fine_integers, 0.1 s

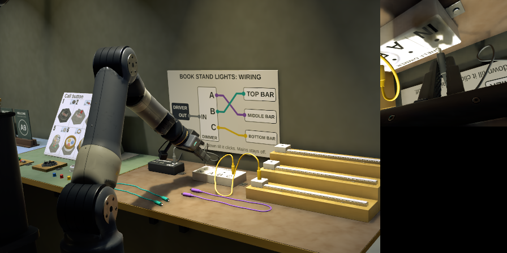R 659 127 74, 70 -18 -69, 25 97 0, 10. Base. Camera -545 -829 497, 75 63 -20, 63 -77 -7
65890,12741,7368,2938,23178,-1282,1014,0,0,0

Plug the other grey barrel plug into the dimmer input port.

65651,12812,6885,2944,23193,-1287,20,1,-11,0
